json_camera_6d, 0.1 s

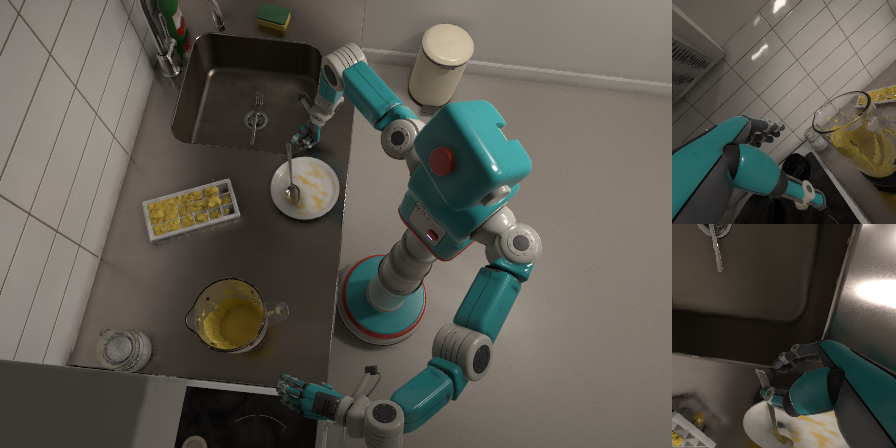R -116 -229 1277, -79 62 4, 24 24 94, 20, tips 10 17 82, 16 45 82, 4 50 83, -6 26 43, -14 26 39. L -56 271 772, -44 -2 90, 86 29 43, 63, tips 10 8 81, 14 -69 82, 3 -70 83, -8 -70 80, -19 -69 68. Camera 1153, 5 -35 -94
{"right": {"position": [-0.116, -0.229, 1.277], "rotation": [-0.570, -0.753, 0.331, 0.236, 0.235, 0.943], "gripper": 0.020, "thumb": [0.010, 0.017, 0.082], "index": [0.016, 0.045, 0.082], "middle": [0.004, 0.050, 0.083], "ring": [-0.006, 0.026, 0.043], "little": [-0.014, 0.026, 0.039]}, "left": {"position": [-0.056, 0.271, 0.772], "rotation": [0.266, -0.957, 0.115, 0.856, 0.289, 0.428], "gripper": 0.063, "thumb": [0.010, 0.008, 0.081], "index": [0.014, -0.069, 0.082], "middle": [0.003, -0.070, 0.083], "ring": [-0.008, -0.070, 0.080], "little": [-0.019, -0.069, 0.068]}}

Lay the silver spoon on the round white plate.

{"right": {"position": [-0.104, -0.247, 1.262], "rotation": [-0.568, -0.753, 0.330, 0.236, 0.235, 0.943], "gripper": 0.026, "thumb": [0.010, 0.014, 0.082], "index": [0.016, 0.048, 0.082], "middle": [0.003, 0.053, 0.083], "ring": [-0.006, 0.026, 0.043], "little": [-0.013, 0.026, 0.039]}, "left": {"position": [-0.055, 0.272, 0.772], "rotation": [0.266, -0.957, 0.115, 0.856, 0.289, 0.428], "gripper": 0.063, "thumb": [0.010, 0.008, 0.081], "index": [0.014, -0.069, 0.082], "middle": [0.003, -0.070, 0.083], "ring": [-0.008, -0.070, 0.080], "little": [-0.019, -0.069, 0.068]}}
